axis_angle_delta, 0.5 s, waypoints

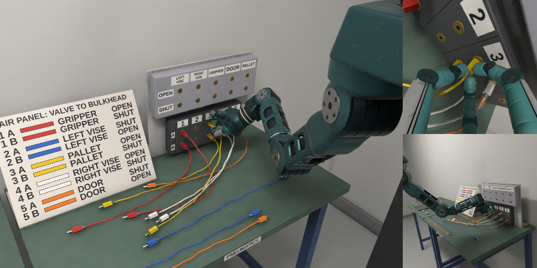R 688 -120 104, 82 7 -56, 36 -84 41, 11, tips 0 -13 153, 13 7 153, -12 7 153. Base. Camera -265 531 739, 74 -45 -50, -50 -86 5

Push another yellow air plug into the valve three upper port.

position: 1.1 0.2 0.0; gripper: 0.0; thumb: 0.0 0.8 -0.4; index: -0.9 -0.5 -0.5; middle: 0.9 -0.5 -0.5
